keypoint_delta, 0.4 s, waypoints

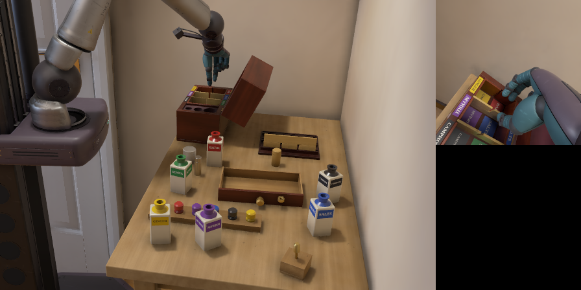R -6 518 1490, 1 100 2, 16 -2 99, 29, tips 15 25 124, 23 69 125, 6 69 125, -10 40 66, -21 40 60. Base. Camera 667, 1 45 89, 100 -3 0

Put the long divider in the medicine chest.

R536412469499499495500499504t500500500i500500500m500500500r500500500l499500500 B500500500
